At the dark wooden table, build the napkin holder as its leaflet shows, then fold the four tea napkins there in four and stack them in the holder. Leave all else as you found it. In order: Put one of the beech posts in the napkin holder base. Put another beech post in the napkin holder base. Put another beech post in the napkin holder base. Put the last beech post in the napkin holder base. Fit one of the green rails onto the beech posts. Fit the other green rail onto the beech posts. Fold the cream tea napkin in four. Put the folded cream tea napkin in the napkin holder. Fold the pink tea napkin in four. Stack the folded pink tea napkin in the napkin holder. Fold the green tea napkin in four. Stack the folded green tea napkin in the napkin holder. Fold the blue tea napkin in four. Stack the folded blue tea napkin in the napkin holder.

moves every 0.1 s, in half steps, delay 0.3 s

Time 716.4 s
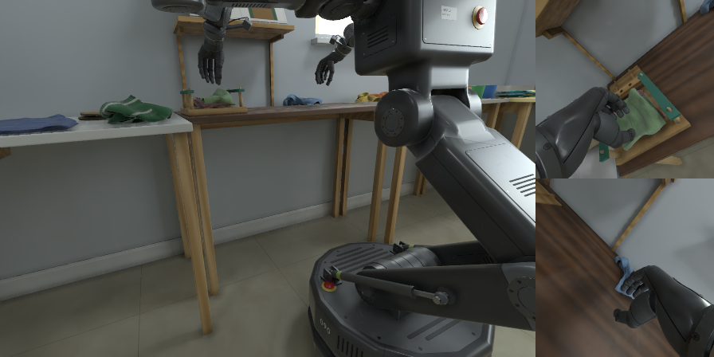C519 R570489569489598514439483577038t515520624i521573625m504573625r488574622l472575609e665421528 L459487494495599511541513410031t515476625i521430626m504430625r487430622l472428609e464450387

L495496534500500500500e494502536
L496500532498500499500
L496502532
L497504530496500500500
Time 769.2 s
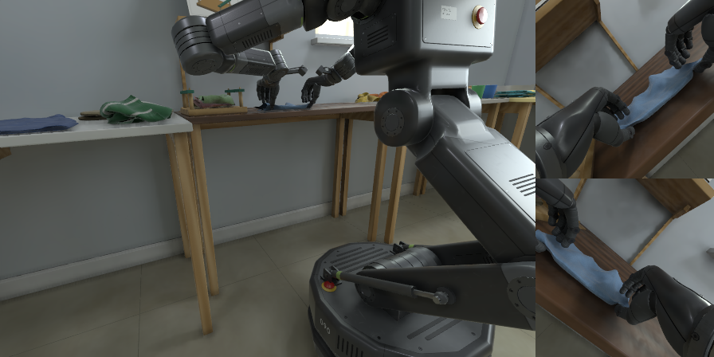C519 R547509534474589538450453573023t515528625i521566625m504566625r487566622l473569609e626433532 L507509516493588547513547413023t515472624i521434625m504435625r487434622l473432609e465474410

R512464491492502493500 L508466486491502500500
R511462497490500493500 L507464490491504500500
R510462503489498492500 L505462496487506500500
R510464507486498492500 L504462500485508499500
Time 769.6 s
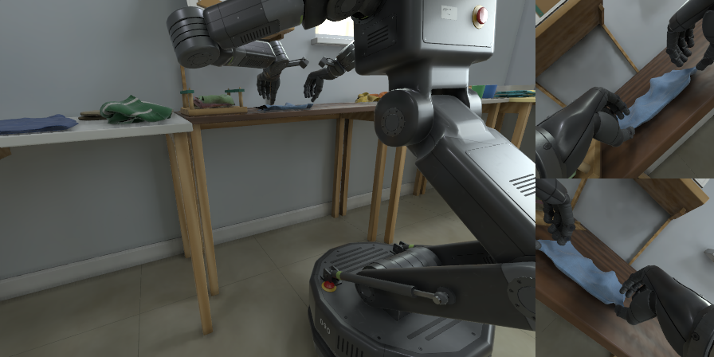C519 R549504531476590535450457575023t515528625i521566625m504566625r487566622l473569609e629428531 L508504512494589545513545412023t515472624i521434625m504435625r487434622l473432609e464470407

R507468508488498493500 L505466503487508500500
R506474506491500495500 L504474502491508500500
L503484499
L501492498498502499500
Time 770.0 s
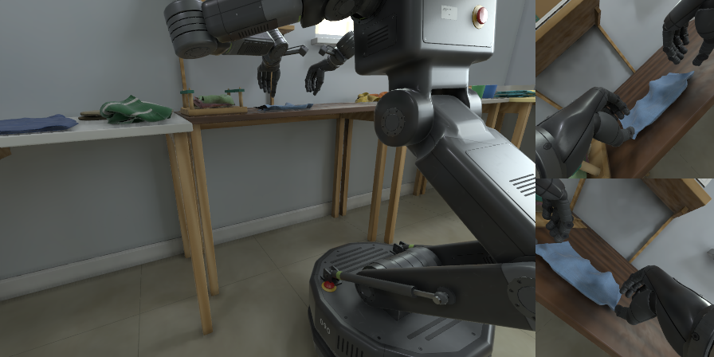C519 R551498532481594528447466578023t515528625i521566625m504566625r487566622l473569609e634421530 L509498511496593537509538408023t515472624i521434625m504435625r487434622l473432609e463466408

L503496499
R502496501
hold
R506494501t500494500i500505500m500505500r500505500l500505500 L504498502497504501500t500506500i500494500m500493500r500494500l500494500
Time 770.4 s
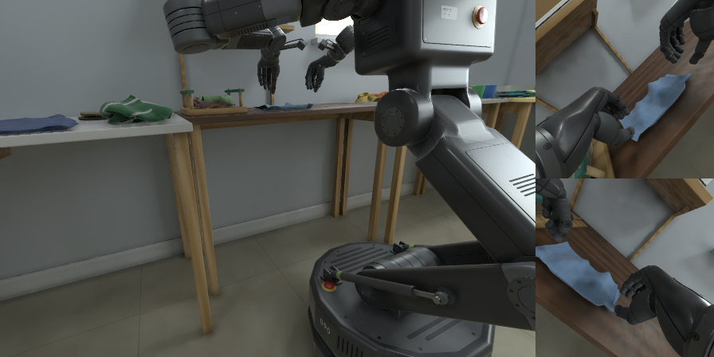C519 R551495532483595525446469579023t515528625i521566625m504566625r487566622l473569609e636418529 L509495511498594535507535406023t515472624i521434625m504435625r487434622l473432609e463464409

R517492502t500489500i500511500m500511500r500511500l500510500 L504496505497510501500t500512500i500489500m500488500r500489500l500488500
R528486506498500499500t500485500i500515500m500515500r500515500l500515500 L505494512493518501500t500516500i500484500m500484500r500485500l500485500
R543480510496502498500t500483500i500517500m500517500r500517500l500517500 L508492518490526501500t500514500i500486501m500486501r500487500l500488500
R551476512496502498500t500482500i500517500m500517500r500516500l500514499 L510490524487532502500i500492500m500492500r500491500
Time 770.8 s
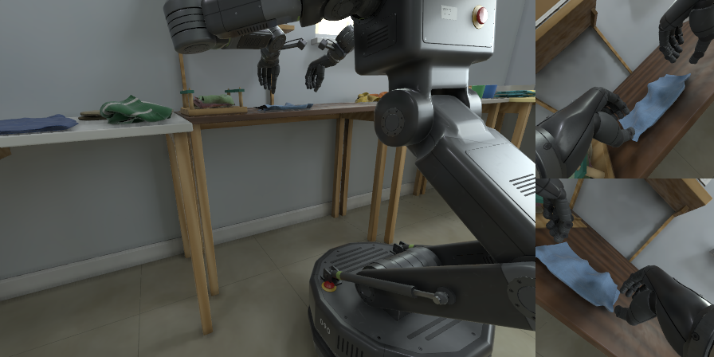C519 R552495532483595525446469579029t515525625i521569625m504569625r487569622l473571609e636418529 L509495512498594534506534406030t515475624i521430625m504431625r487431622l473428609e463464410

R554476514496502498500t500485500i500514500m500514500r500514500l500509498 L512490525487536502500i500497500
R553474515496502498500l500506497e560480487 L512490525487536502500m500499500l500498500
R554474514496502498500e561478483 L512492525487536502500
R554474514496502498500 L513496526489536503500
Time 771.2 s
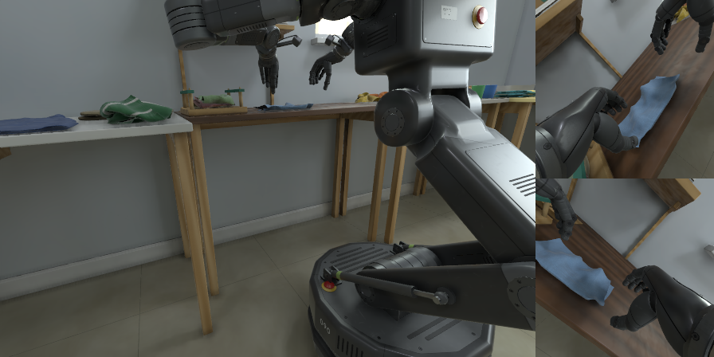C519 R559492534484596524447471580071t515504625i521590625m504590626r487590622l472592608e644416529 L510494515503596527489527404061t515491625i521415625m504415625r487415622l472414609e462461412

R553474511496502498500 L513498526490536506500
R554474514 L516502525490536506500e508492548
R552476513499504497500 L517504523492536507500
R552476513498504499500 L516504525493536505500
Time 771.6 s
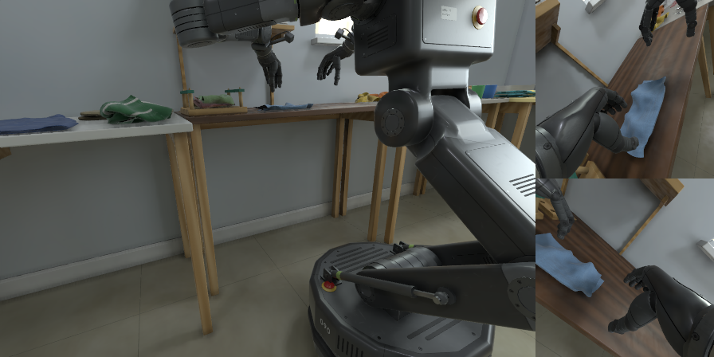C519 R569487537485596522448474581083t515498625i521596625m504596625r487596622l473593608e657412526 L512494520506598518466520408063t515492624i521415625m504414625r487414622l472412609e463460420

R553476511496504498500e569518483 L517506523492536507500
R553476511e574524481 L516506525492536507500
R555476512496502498500e567524477 L519510524492538507500
R553474511498502499500e563516473 L517510523493538505500
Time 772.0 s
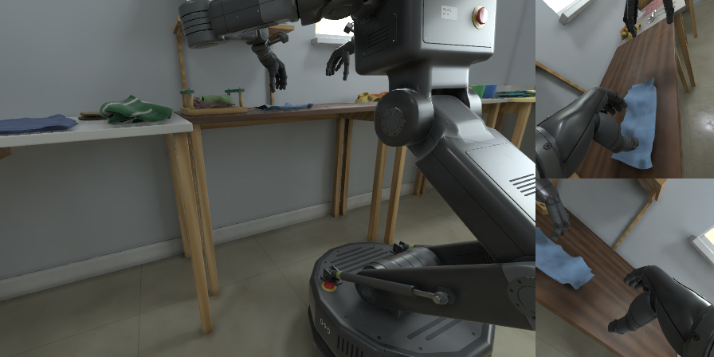C519 R579483540487597521449475582083t515498625i521596625m504596625r487596622l473593608e669411523 L515495524506599511445513418063t515492624i521415625m504414625r487414622l472412609e465459429

R552474510498502499500e564524474 L516512520493536505500
R554476509499504497500e564532475 L517520523494534506500
R554476509 L521536528496532507500
R548480508498502499500 L523546529496526507500
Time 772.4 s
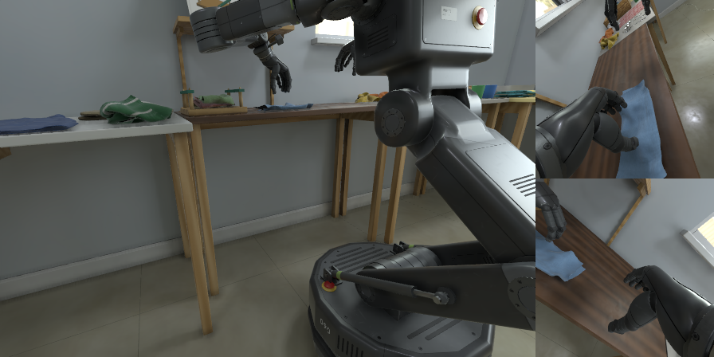C519 R589479542488597519450477583083t515498625i521596625m504596625r487596622l473593608e682415519 L518497529504600504426506433063t515492624i521415625m504414625r487414622l472412609e468460440

R537484507498502499500 L518544521497520505500
R526490503 L511528513498512504500
L505512503
L501502498
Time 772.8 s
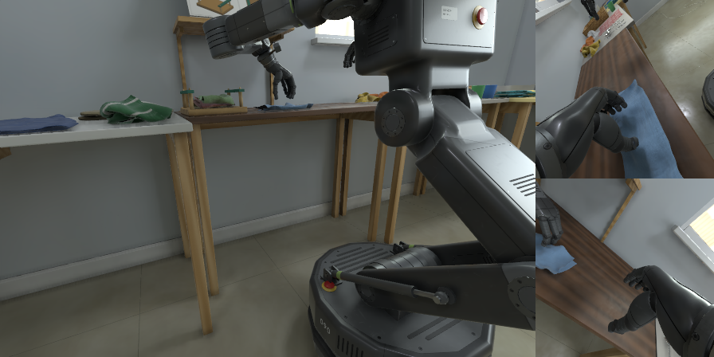C519 R599475544489598519451478584083t515498625i521596625m504596625r487596622l473593608e694421513 L522504534501600500414501449063t515492624i521415625m504414625r487414622l472412609e474462450

hold
hold
hold
hold
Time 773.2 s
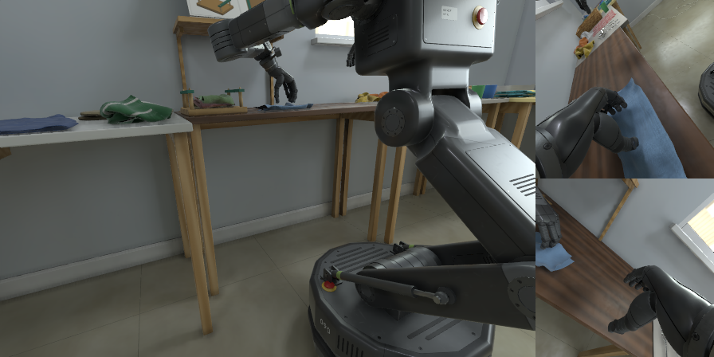C519 R601474544489598518452479585083t515498625i521596625m504596625r487596622l473593608e697422511 L523507535500600500412499452063t515492624i521415625m504414625r487414622l472412609e477464453

R499496497
R496496498 L498498499
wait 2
L499498497
hold
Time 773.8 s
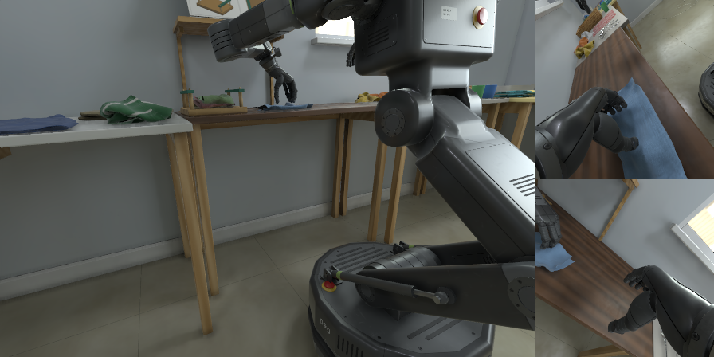C519 R601474545489598518452479585083t515498625i521596625m504596625r487596622l473593608e697422511 L523507535500600500412499452063t515492624i521415625m504414625r487414622l472412609e477464453

hold
L499500497
L499504497500502500500
L499508497
L499510497
L499510497
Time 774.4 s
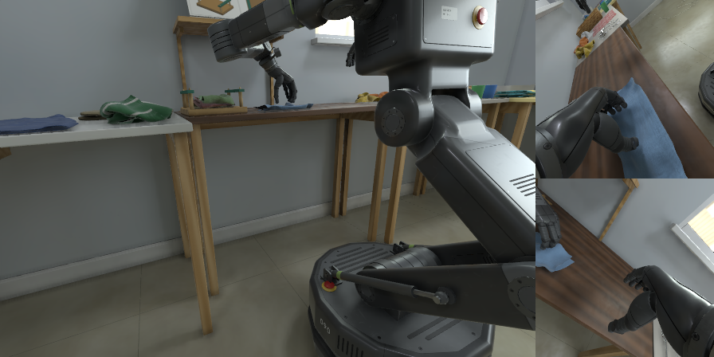C519 R601474545489598518452479585083t515498625i521596625m504596625r487596622l473593608e697422512 L523507535500600500412500452063t515492624i521415625m504414625r487414622l472412609e477464453

L499508497
hold
hold
hold
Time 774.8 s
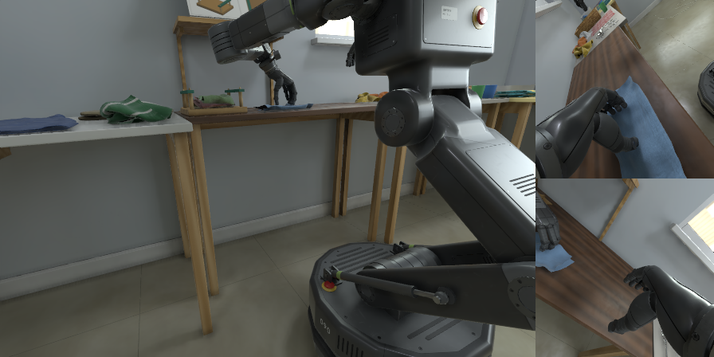C519 R601474545489598518452479585083t515498625i521596625m504596625r487596622l473593608e697422512 L522509535500600500412499453063t515492624i521415625m504414625r487414622l472412609e477465453

L499498497
L499506497
L501512498
L501518498
L501518498
L501516498
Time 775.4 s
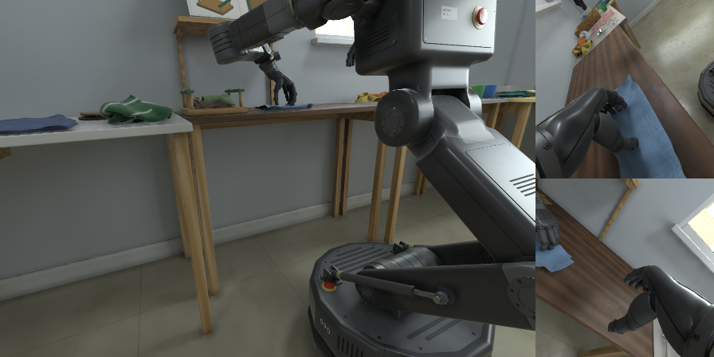C519 R601474545489598518452479585083t515498625i521596625m504596625r487596622l473593608e697422512 L522510535500600500412499453063t515492624i521415625m504414625r487414622l472412609e477465453

L501510498
L499510497
L499508497
L499508497499500502500i500499500
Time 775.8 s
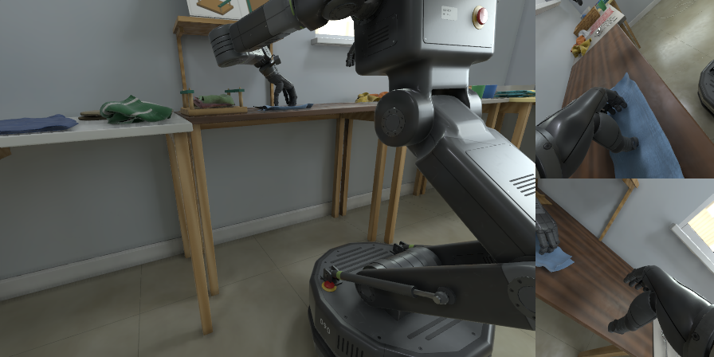C519 R601474545489598518452479585083t515498625i521596625m504596625r487596622l473593608e697422512 L523513535500600500412500453062t515492624i521415625m504415625r487414622l472412609e477467452

hold
L499506497m500499501
Lm500498501
hold
Li500498500
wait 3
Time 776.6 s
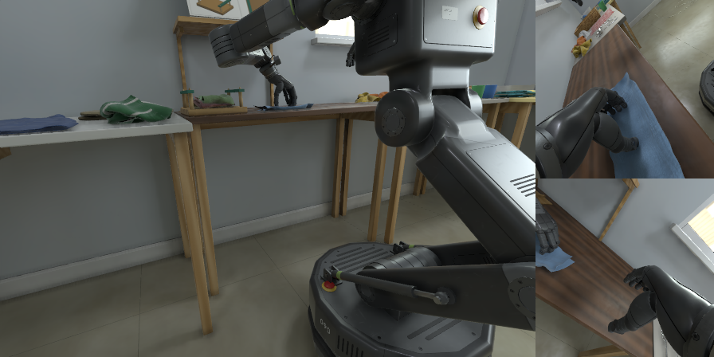C519 R601474545489598518452479585083t515498625i521596625m504596625r487596622l473593608e697422512 L523513535500600501412500453063t515492624i521415625m504415625r487414622l472412609e477467452

Lm500497501
L499506497500500500500
hold
hold
L499508497i500501500
hold
Lt499499500m499497501
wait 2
Lt500495500i500505500m500504500r500505500l500505500
Lm500505500
Li500505500r500505500l500504500
Lt500495500i500505500m500505500r500505500l500504500
